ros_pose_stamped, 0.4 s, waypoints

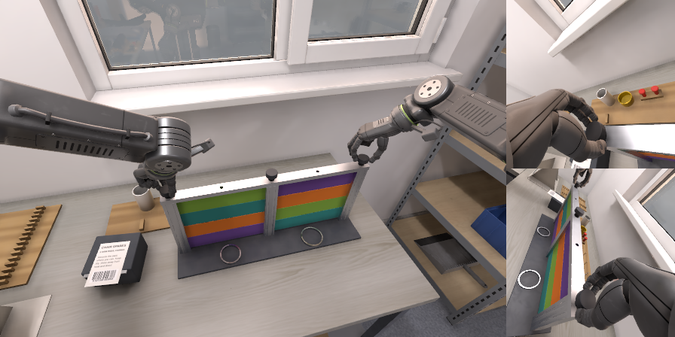R 633 -300 261, 0 0 -100, 33 94 0, 26, tips 12 20 105, 20 59 105, 6 59 105, -8 34 55, -18 33 50. L 527 188 262, 0 1 -100, -67 -74 -1, 27, tips 13 -19 104, 20 -59 105, 5 -59 105, -8 -33 55, -18 -33 50. Base. Head -1 41. Camera 139 -2 666, 75 -1 -66, -2 -100 0
right_pose: {position: {x: 0.6329, y: -0.3000, z: 0.2608}, orientation: {x: -0.169, y: -0.986, z: 0.000, w: 0.002}}
right_gripper: {position: 0.0265}
right_thumb: {thumb_x: 0.0123, thumb_y: 0.0196, thumb_z: 0.1045}
right_index: {index_x: 0.0203, index_y: 0.0585, index_z: 0.1054}
right_middle: {middle_x: 0.0056, middle_y: 0.0588, middle_z: 0.1053}
right_ring: {ring_x: -0.0079, ring_y: 0.0336, ring_z: 0.0551}
right_little: {little_x: -0.0180, little_y: 0.0329, little_z: 0.0499}
left_pose: {position: {x: 0.5274, y: 0.1884, z: 0.2621}, orientation: {x: -0.933, y: 0.359, z: 0.001, w: 0.003}}
left_gripper: {position: 0.0272}
left_thumb: {thumb_x: 0.0132, thumb_y: -0.0193, thumb_z: 0.1043}
left_index: {index_x: 0.0201, index_y: -0.0589, index_z: 0.1051}
left_middle: {middle_x: 0.0052, middle_y: -0.0592, middle_z: 0.1050}
left_ring: {ring_x: -0.0082, ring_y: -0.0334, ring_z: 0.0550}
left_little: {little_x: -0.0182, little_y: -0.0331, little_z: 0.0498}
base: {forward: 0.0000, left: 0.0000, turn_left: 0.000}
head: {pan: -0.017, tilt: 0.722}

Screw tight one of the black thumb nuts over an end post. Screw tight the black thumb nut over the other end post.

right_pose: {position: {x: 0.6331, y: -0.3014, z: 0.2608}, orientation: {x: -0.442, y: -0.897, z: 0.002, w: 0.001}}
right_gripper: {position: 0.0083}
right_thumb: {thumb_x: 0.0141, thumb_y: 0.0343, thumb_z: 0.1006}
right_index: {index_x: 0.0190, index_y: 0.0510, index_z: 0.1040}
right_middle: {middle_x: 0.0046, middle_y: 0.0521, middle_z: 0.1029}
right_ring: {ring_x: -0.0079, ring_y: 0.0336, ring_z: 0.0531}
right_little: {little_x: -0.0175, little_y: 0.0329, little_z: 0.0479}
left_pose: {position: {x: 0.5272, y: 0.1873, z: 0.2617}, orientation: {x: -0.792, y: 0.611, z: 0.000, w: -0.001}}
left_gripper: {position: 0.0086}
left_thumb: {thumb_x: 0.0138, thumb_y: -0.0320, thumb_z: 0.1015}
left_index: {index_x: 0.0191, index_y: -0.0532, index_z: 0.1037}
left_middle: {middle_x: 0.0052, middle_y: -0.0536, middle_z: 0.1037}
left_ring: {ring_x: -0.0082, ring_y: -0.0339, ring_z: 0.0530}
left_little: {little_x: -0.0172, little_y: -0.0331, little_z: 0.0483}
